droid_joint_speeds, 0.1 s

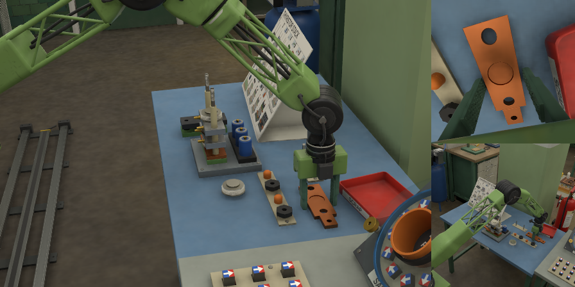R joints 16 56 80 0 45 -106, 974 -264 4, 0 0 -100, 100 0 0, 60. Torso joints 611. Base. Camera 592 -1401 793, 11 88 -46, 99 -16 -5

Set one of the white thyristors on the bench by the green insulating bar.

[0.00, -0.11, 0.00, 0.00, 0.09, 0.09, 0.42, 0.001, 0.000, 0.000, 0.00]
